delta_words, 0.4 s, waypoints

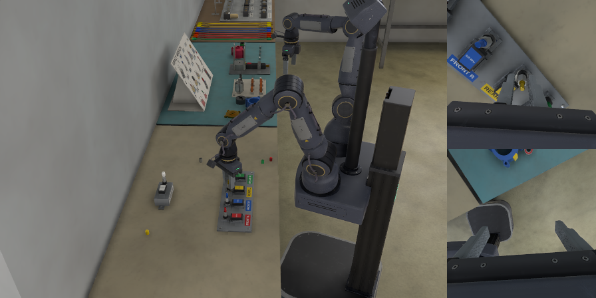R 290 931 2036, 0 100 0, 43 0 90, 110. L -13 1129 1401, 0 100 1, -63 0 77, 22. Base. Camera 1177, -2 57 82, 100 3 0

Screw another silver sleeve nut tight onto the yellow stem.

R right 0 tipaway 0 L up 1 ccw 50 close 5 B500500500
